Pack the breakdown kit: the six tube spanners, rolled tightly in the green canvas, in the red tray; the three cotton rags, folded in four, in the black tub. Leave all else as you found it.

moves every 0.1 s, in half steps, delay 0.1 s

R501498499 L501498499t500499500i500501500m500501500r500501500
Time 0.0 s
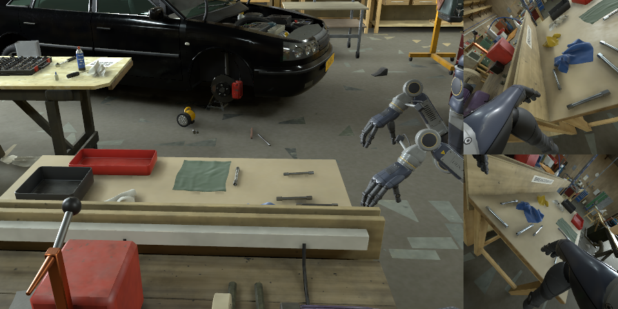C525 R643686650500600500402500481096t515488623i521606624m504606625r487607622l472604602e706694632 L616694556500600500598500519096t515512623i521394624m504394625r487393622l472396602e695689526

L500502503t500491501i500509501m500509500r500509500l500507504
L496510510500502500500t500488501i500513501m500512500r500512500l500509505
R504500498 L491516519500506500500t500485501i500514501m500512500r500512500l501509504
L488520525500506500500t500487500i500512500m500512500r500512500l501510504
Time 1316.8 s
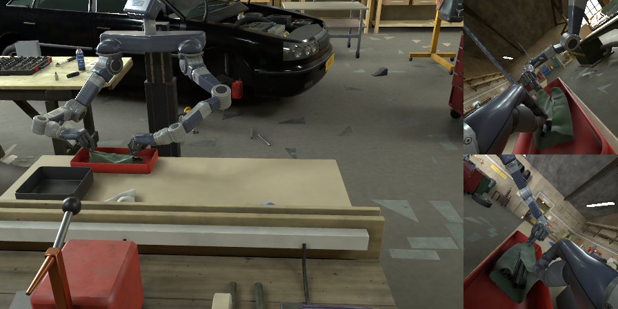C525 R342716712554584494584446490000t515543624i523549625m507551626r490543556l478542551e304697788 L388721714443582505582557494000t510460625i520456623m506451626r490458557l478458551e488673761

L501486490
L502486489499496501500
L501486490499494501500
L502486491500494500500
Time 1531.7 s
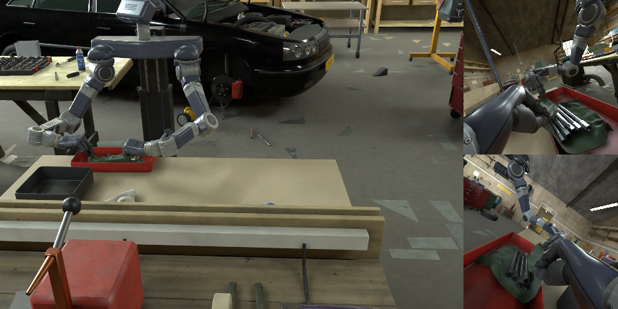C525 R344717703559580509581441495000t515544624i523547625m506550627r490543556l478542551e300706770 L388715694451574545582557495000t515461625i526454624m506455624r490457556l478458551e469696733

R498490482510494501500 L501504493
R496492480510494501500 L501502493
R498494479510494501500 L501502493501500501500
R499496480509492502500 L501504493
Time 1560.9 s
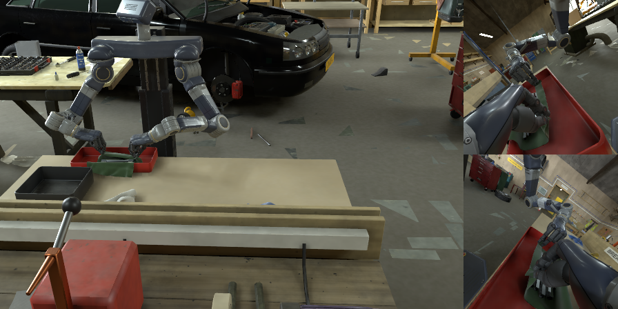C525 R352721719535593508594465494000t516540625i522549625m507548626r490543556l478541551e299708783 L391725717467594512594534495000t515461625i526453625m506450626r490457555l478458551e483709758

R500498492501498499500 L501498496503502503500
R498498490503498497500 L500498494502500504500
R497498489501500496500 L501498493502500504500
R498498490501500496500 L501498496
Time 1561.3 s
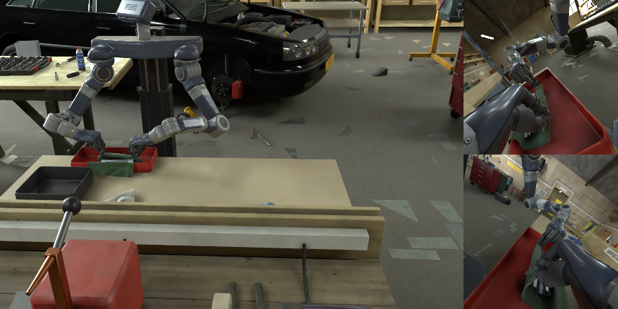C525 R352721717537592510593463495000t516540625i522549625m506547626r490543556l478542551e298707781 L390725715465592514593536494000t515461625i526453625m506450626r490457555l478458551e482708757

R500496489501500496500 L501496496502502504500
R500496489501498496500 L501496493
R500498489501498496500 L501498493502500504500
R498498490 L500498494502500504500
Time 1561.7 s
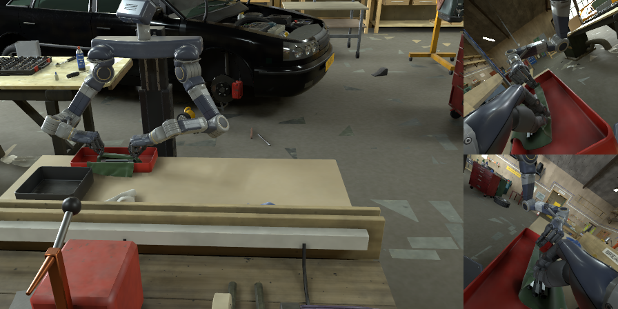C525 R352721714540591512592460495000t516540625i522549625m506547626r490543556l478542551e298706778 L390724714463591516592539494000t515461625i526453625m506450626r490457555l478458551e482708756

R498498490501500496500 L501498496503500503500
R498498487501500496500 L501498496503502503500
R498498487501500496500 L501498493502502504500
R500498489501498496500 L501498493502500504500
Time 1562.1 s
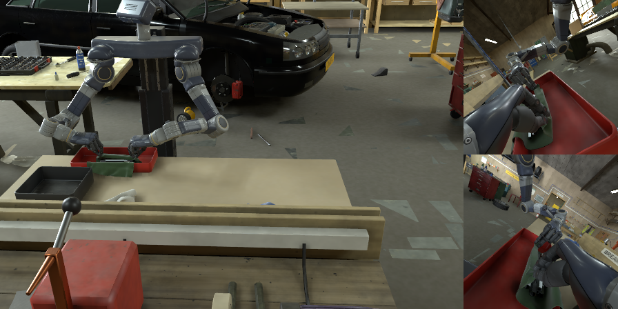C525 R351720711543589513590458495000t516540625i522549625m506547626r490543556l478541551e298705775 L390724712460590518591541494000t515461625i526453625m506450626r490457555l478458551e481708755

R498500490503498497500 L500498494502500504500
R498500490503500497500 L500500494502502504500
R500500489501500496500 L501500493502502504500
R498500487501498496500 L501500493503500506500
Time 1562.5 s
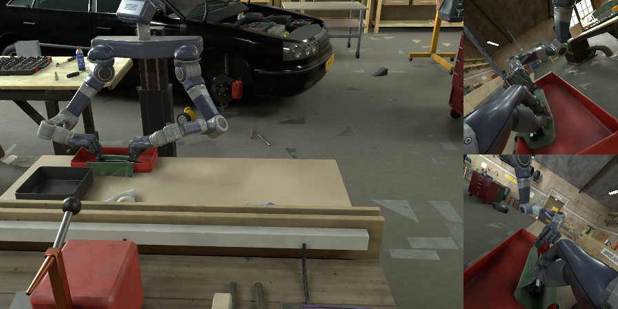C525 R351721708545588515589455495000t516540625i522549625m506547626r490543556l478541551e297704772 L390724710458588520589544494000t515461625i526453625m506450626r490457555l478458551e481708754

R498500487501498496500e495488485 L501500493
R498500490501500496500 L500500494503502503500
R498502490501500496500 L500500494502502504500
R500502489501498496500 L501500493502502504500
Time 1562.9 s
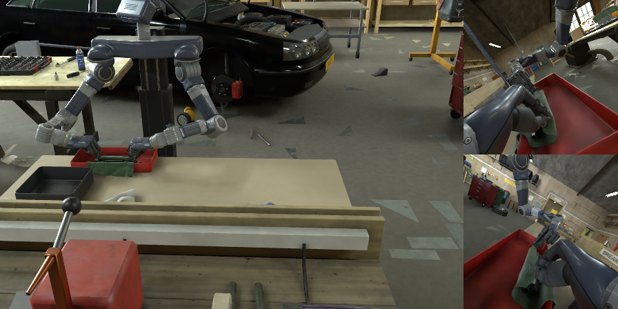C525 R351721706548586516588452495000t516540625i522549625m506547626r490543556l478541551e297702770 L390724709455587522588547494000t515461625i526453625m506450626r490457555l478458551e480708753

R500500489 L501500493502500504500
R498500490500500497500 L501500496503500503500
R498500493500500497500 L501500499
R500500497501500499500 L501500499500502503500
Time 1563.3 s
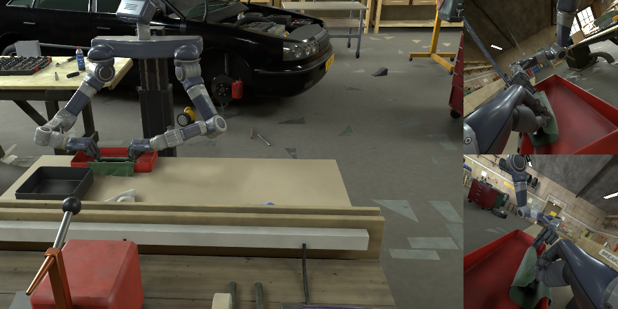C525 R351721703550585517586450495000t516540625i522549625m506547626r490543556l478542551e297702767 L390724707454585524587549495000t515461625i526453625m506450626r490457555l478458551e479707752

hold
L500500500500500500500
hold
hold
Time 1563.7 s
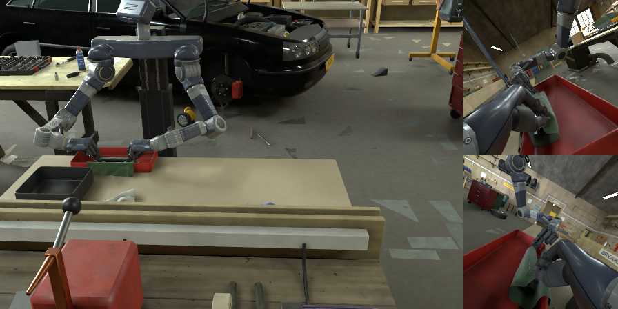C525 R351721703550585518586450495000t516540625i522549625m506547626r490543556l478541551e297702767 L390724707453585524587550495000t515461625i526453625m506450626r490457555l478458551e479707752

hold
R500498500 L500498500
R500498497501498499500 L500498497501500501500
R500496494 L500498494504502501500
R498496493504498498500 L501498493
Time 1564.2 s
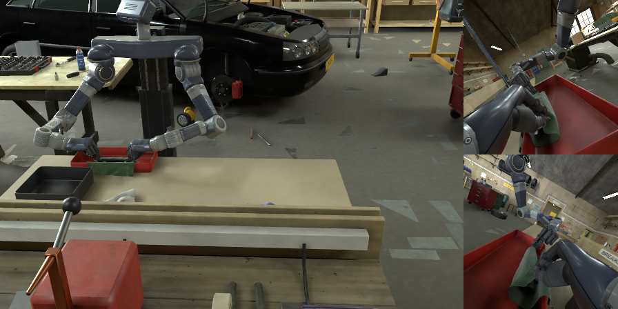C525 R351721703551584519586449495000t516540625i522549625m506547626r490543556l478541551e297701765 L390724706453584525586550495000t515461625i526453625m506450626r490457555l478458551e479707751

R498496493504498498500 L501498493503502503500
R500496492 L500498492503502503500
R498496493501498499500 L500498492503502500500
R500498494504498498500 L501498493503502500500e502488483
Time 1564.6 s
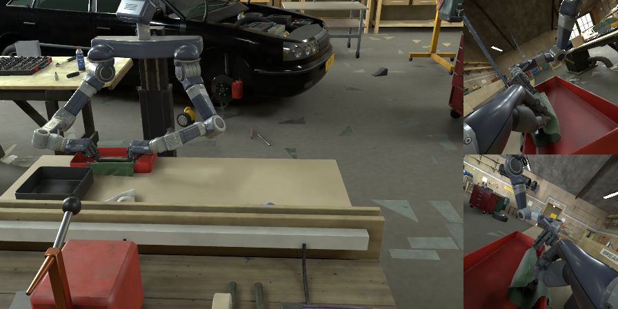C525 R350721701551583521586449495000t516540625i522549625m506547626r490543556l478542551e298699762 L390724704452583528586551495000t515461625i526453625m506450626r490457555l478458551e478705748

R501498493504498498500 L501500493504502501500
R498496493 L500498492503502503500
R500496494501498499500 L500498492503502503500
R500496494503498497500 L501498493
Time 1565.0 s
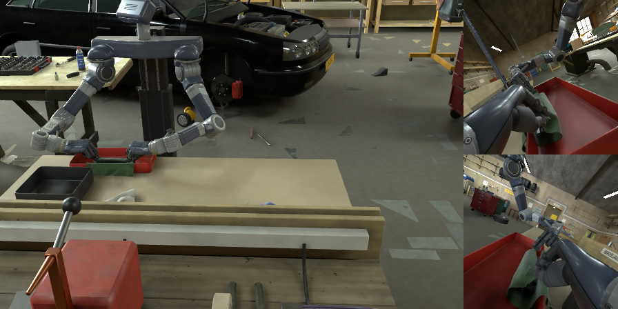C525 R350720699552582524585448495000t516540625i522549625m506547626r490543556l478541551e298698760 L389724702452582531585552495000t515461625i526453625m506450626r490457555l478458551e477704745

R500496494504498498500 L501498493503502500500
R500498494503498500500 L501498493504502501500
R500498494 L500498494
R500498497500498500500
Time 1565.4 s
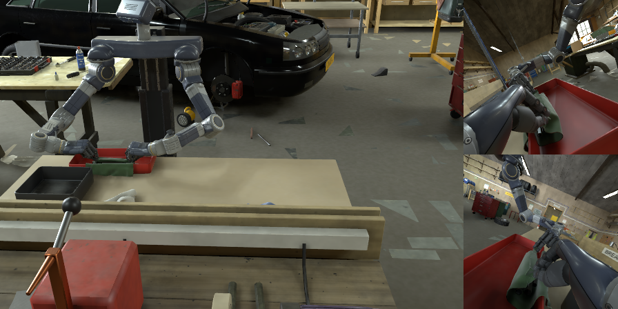C525 R350720698552581527585447495000t516540625i522549625m506547626r490543556l478541551e298697757 L389724701452581534585553495000t515461625i526453625m506450626r490457555l478458551e476703743

hold
hold
L501500501
hold
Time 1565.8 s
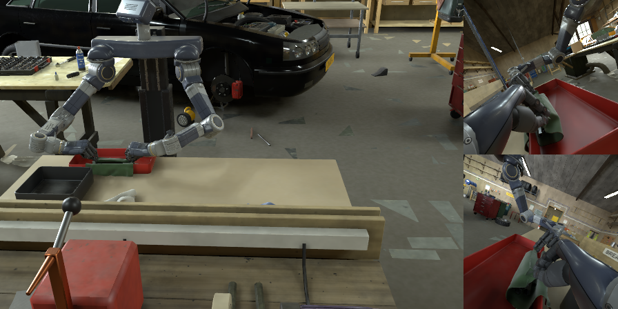C525 R350720697552581528585447496000t516540625i522549625m506547626r490543556l478541551e299696756 L389723700452581534585553495000t515461625i526453625m506450626r490457555l478458551e476703743

hold
hold
hold
hold
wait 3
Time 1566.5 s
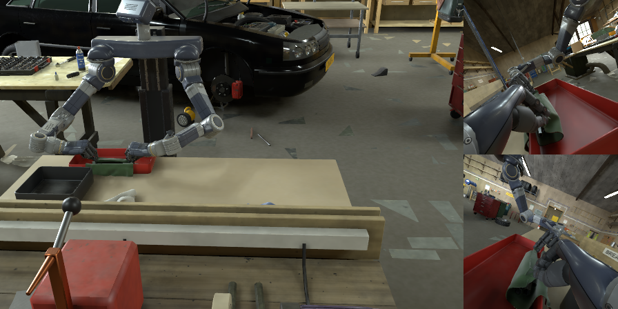C525 R350720697552581528585447495000t516540625i522549625m506547626r490543556l478541551e299696756 L389724700451581534585553495000t515461625i526453625m506450626r490457555l478458551e476703743

hold
hold
hold
hold
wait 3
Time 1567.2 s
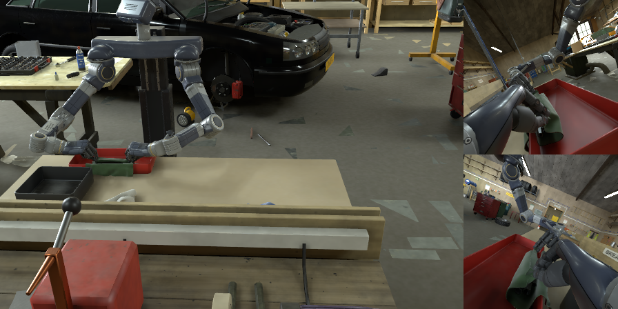C525 R350720697552581528585447495000t516540625i522549625m506547626r490543556l478542551e299696756 L389724700451581534585553495000t515461625i526453625m506450626r490457555l478458551e476703743

hold
hold
hold
hold
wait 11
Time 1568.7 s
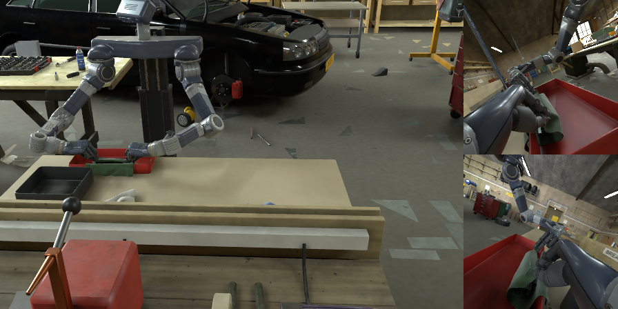C525 R350720697552581528585447495000t516540625i522549625m506547626r490543556l478541551e299696756 L389724700451581534585553495000t515461625i526453625m506450626r490457555l478458551e476703743

hold
hold
hold
hold
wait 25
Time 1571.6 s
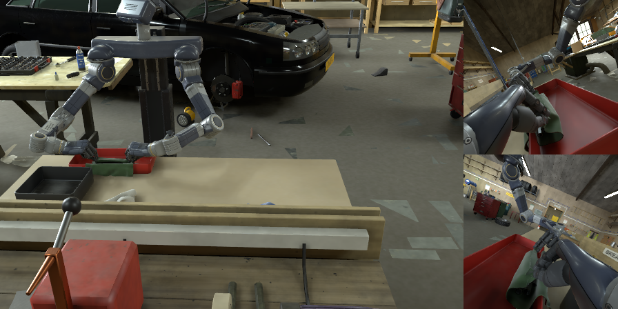C525 R350720697552581528585447495000t516540625i522549625m506547626r490543556l478541551e299696756 L389724700451581534585553495000t515461625i526453625m506450626r490457555l478458551e476703743

hold
hold
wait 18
R501500501 L501500501
R501502501 L501500501500502500500
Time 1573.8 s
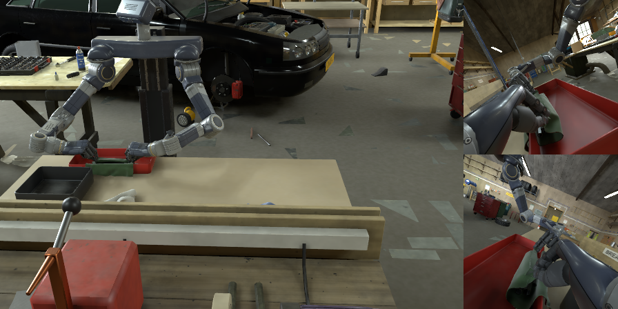C525 R350720697552581528585447495000t516540625i522549625m506547626r490543556l478542551e299696756 L389724700451581534585553495000t515461625i526453625m506450626r490457555l478458551e476703743

R500504500 L500502500503502500500
R500506500 L501502499
R500506500 L501502499503502500500
R500506500500502500500 L501502499
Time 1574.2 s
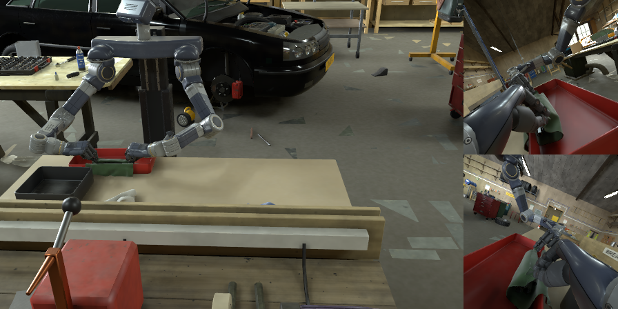C525 R350721697552581528585447495000t516540625i522549625m506547626r490543556l478541551e299696756 L389724700452580535585553495000t515461625i526453625m506450626r490457555l478458551e475702742

R500504500 L500502500
R500504500 L501502501501500499500
R500504500 L501502501
L501500501501502501500
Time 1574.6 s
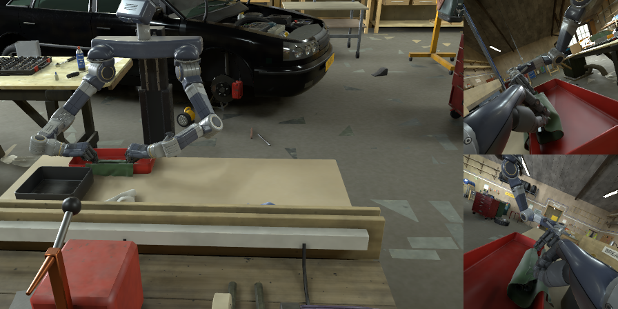C525 R350723697552581527585447495000t516540625i522549625m506547626r490543556l478542551e299697756 L389725700453580537585553495000t515461625i526453625m506450626r490457555l478458551e475702741

R501500501 L501500501
L501500501500500500500
hold
hold
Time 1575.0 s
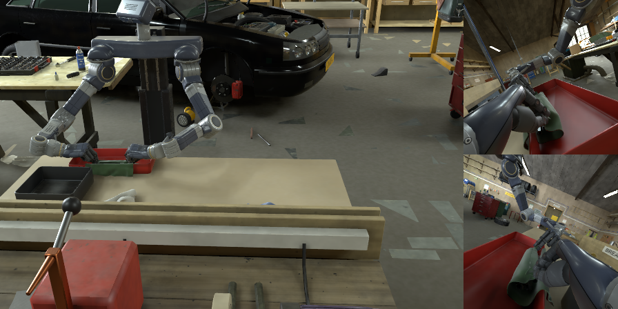C525 R350723697552581527585447495000t516540625i522549625m506547626r490543556l478542551e299697756 L389725700453580538585553495000t515461625i526453625m506450626r490457555l478458551e475702741

hold
Rt502525488i498490495m498491493r500500501l500500501 Lt503474488i494508496m499511492r500501501l500500501
Rt501507496i501503500m500505498r500499502l500500503 Lt501492496i497497500m500497497r500502504l500500503
Rt499490499i501515500m499518500r500499505l501498506 Lt501510499i499484501m502484500r500501506l501502506
Rt498485500i500517500m499519500r500498508l500498504 Lt502515500i500481501m503482500r500502506l500502504
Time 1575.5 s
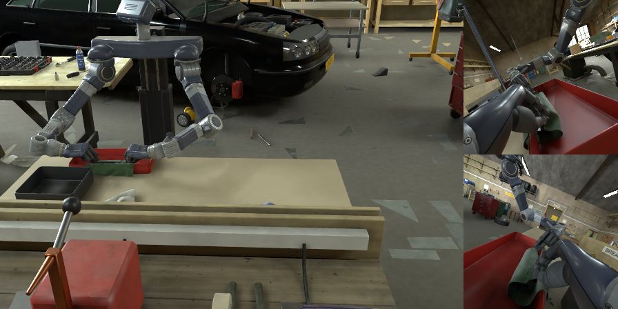C525 R350723697552581527585447495000t517540624i524555626m507554624r490542559l478541554e299697756 L389725700453580538585553495000t514460624i524446626m505445625r490458559l478459554e475702741

Rt498483500i500516499m498517500l500499502 Lt501518500i499481499m502485500r500501503l500501502
Rt499491500i500507500m499507500r500499505l500500502 Lt500509500i499492499m500494500r500500502l500500502
Rt500498500m500502500r500500502 Lt500502500r500500502
Li500502500
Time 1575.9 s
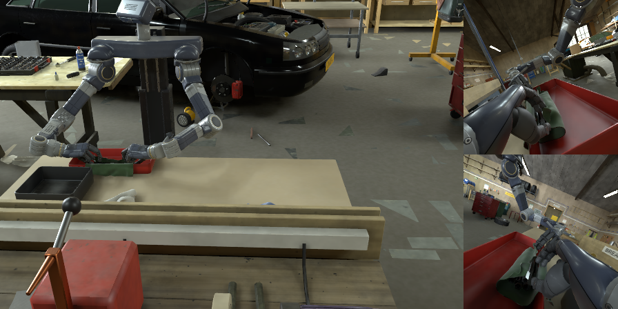C525 R350723696552581527585447495030t515524624i524569625m506569625r490540566l478540558e299697756 L389725700453580537585553495030t515476624i523430625m506431625r490459563l478460558e475702741

Ri500499500l501500501 Li500499500r500501503l501501502
Lt500495499i501500500m500502499r500500501l501501501
Rl500500501 Lt500491499i500502500m500504499r500500498l500500499
Rl500499501 Lt501488497i500505499m500505498l501500497
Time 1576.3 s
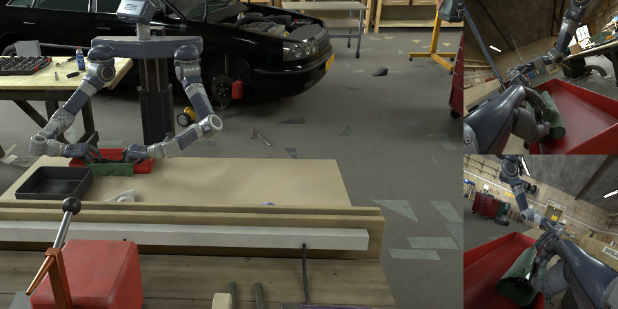C525 R350723696552581527585447495028t515525624i524568625m507569625r490540566l479540559e299697756 L389725700453580537585553495024t515471624i524431625m506433625r490460565l479461559e475702741

Lt500492498r500500497
Lt499508501i500499500m500497501r499500500l501500500
Li500497501r500500502l500500502
Lr500500502l500500503
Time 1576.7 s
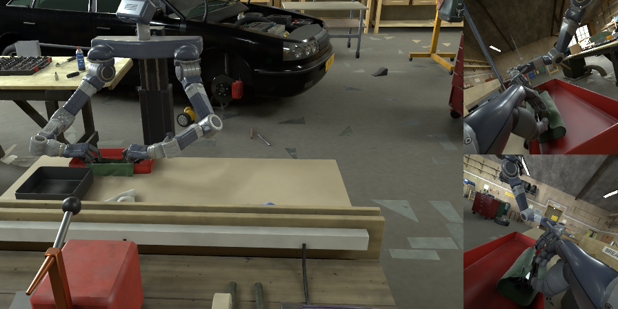C525 R350723697552581527585447495028t515525624i524568625m507569625r490540566l479539560e299697756 L389725700453580537585553495023t515472623i524433625m506433625r490460563l479461558e475702741

Lt500503501r500500502
Lr500500502l500500501
hold
hold
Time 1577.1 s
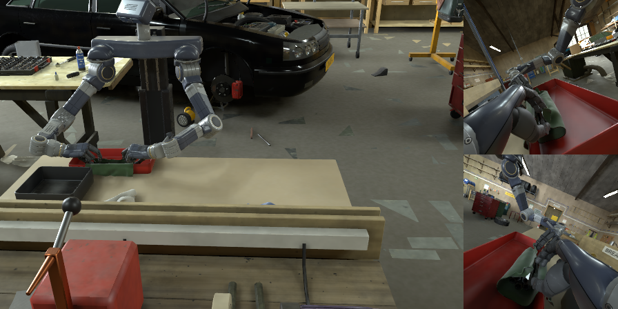C525 R350723697552581527585447495028t515525624i524568625m507569625r490540566l479539560e299697756 L389725700453580538585553495028t515475624i524432625m506432625r490460566l479461560e475702741

hold
hold
hold
hold
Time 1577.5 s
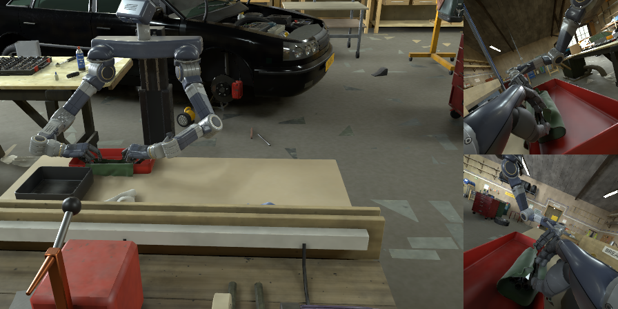C525 R350723697552581527585447495028t515525624i524568625m507569625r490540566l479539560e299697756 L389725700453580537585553495027t515475624i524432625m506432625r490460566l479461560e475702741

hold
hold
hold
hold
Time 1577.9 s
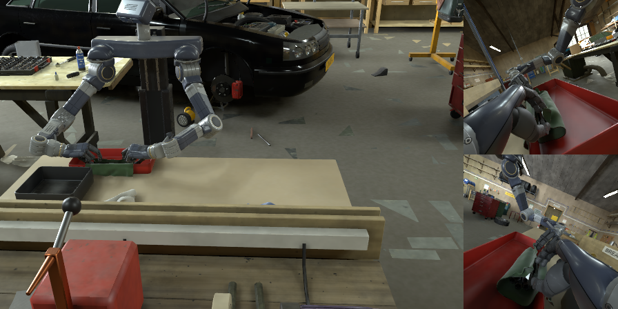C525 R350723697552581527585447495028t515525624i524568625m507569625r490540566l479539560e299697756 L389725700453580537585553495027t515475624i524432625m506432625r490460566l479461560e475702741

hold
hold
hold
hold
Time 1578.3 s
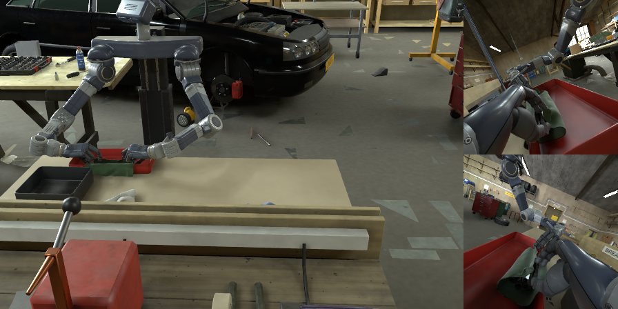C525 R350723697552581527585447495028t515525624i524568625m507569625r490540566l479539560e299697756 L389725700453580538585553495027t515475624i524432625m506432625r490460566l479461560e475702741

hold
hold
hold
hold
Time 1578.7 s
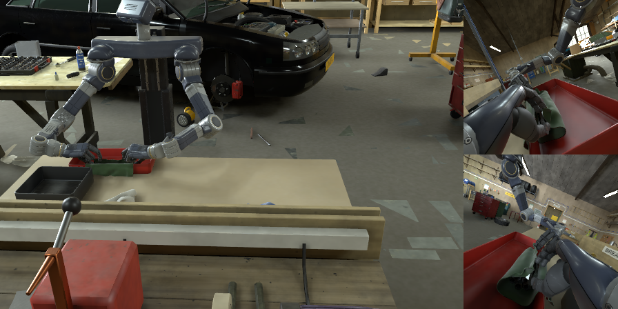C525 R350723697552581527585447495028t515525624i524568625m507569625r490540566l479539560e299697756 L389725700453580537585553495027t515475624i524432625m506432625r490460566l479461560e475702741

hold
hold
hold
hold
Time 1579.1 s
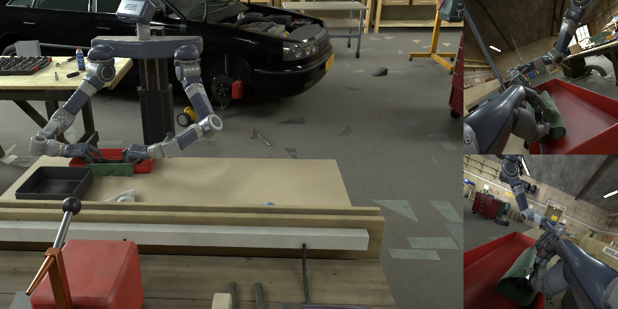C525 R350723697552581527585447495028t515525624i524568625m507569625r490540566l479539560e299697756 L389725700453580537585553495027t515475624i524432625m506432625r490460566l479461560e475702741

hold
hold
hold
hold
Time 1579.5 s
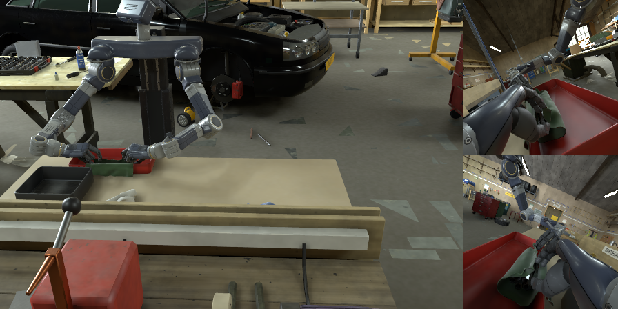C525 R350723697552581527585447495028t515525624i524568625m507569625r490540566l479539560e299697756 L389725700453580537585553495027t515475624i524432625m506432625r490460566l479461560e475702741

hold
hold
hold
hold
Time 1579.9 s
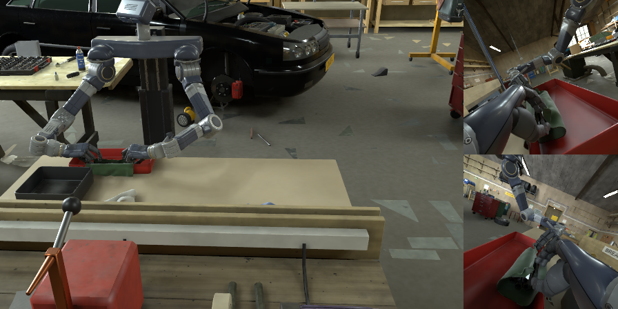C525 R350723697552581527585447495028t515525624i524568625m507569625r490540566l479539560e299697756 L389725700453580537585553495027t515475624i524432625m506432625r490460566l479461560e475702741

hold
hold
hold
hold
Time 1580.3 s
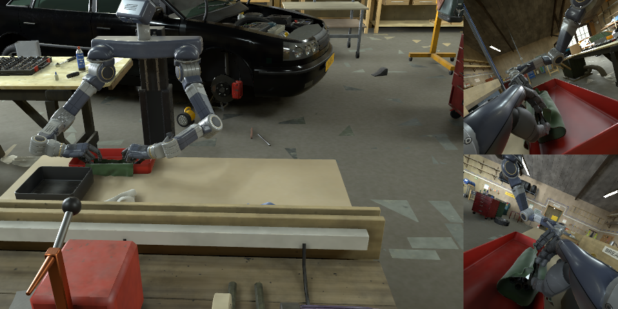C525 R350723697552581527585447495028t515525624i524568625m507569625r490540566l479539560e299697756 L389725700453580537585553495027t515475624i524432625m506432625r490460566l479461560e475702741

hold
hold
hold
hold
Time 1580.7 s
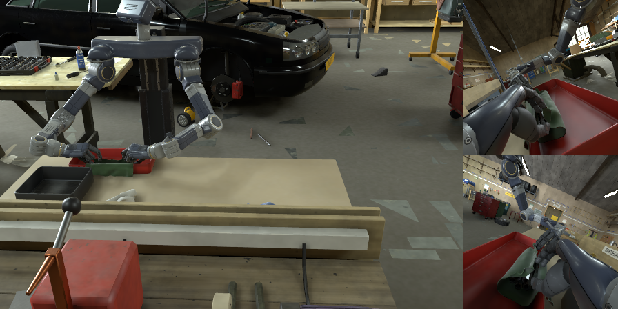C525 R350723697552581527585447495028t515525624i524568625m507569625r490540566l479539560e299697756 L389725700453580537585553495027t515475624i524432625m506432625r490460566l479461560e475702741

hold
hold
hold
hold
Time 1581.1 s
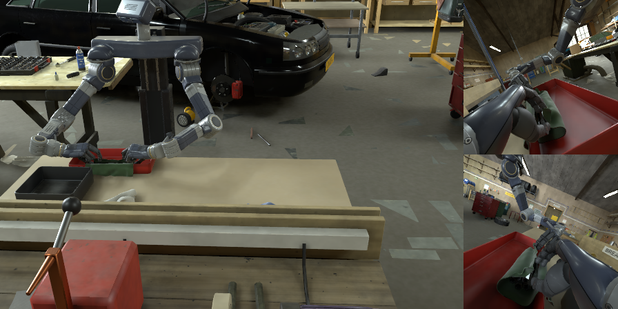C525 R350723697552581527585447495028t515525624i524568625m507569625r490540566l479539560e299697756 L389725700453580537585553495027t515475624i524432625m506432625r490460566l479461560e475702741

hold
hold
R499498504499502499500 L501496501497498500500
R497496506494504497500 L501492501496498502500
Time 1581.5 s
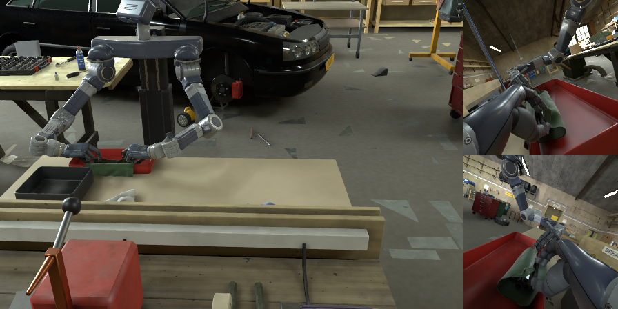C525 R350723697553581527584447494028t515525624i524568625m507569625r490540566l479539560e299697757 L389725699452580537585553495027t515475624i524432625m506432625r490460566l479461560e475702741

R496496507490506493500 L502488504493496502500
R495494509488506492500 L503486506492494503500
R495496512487508493500e494512527 L502488507492494503500
R496496510487508493500 L502490507490494502500
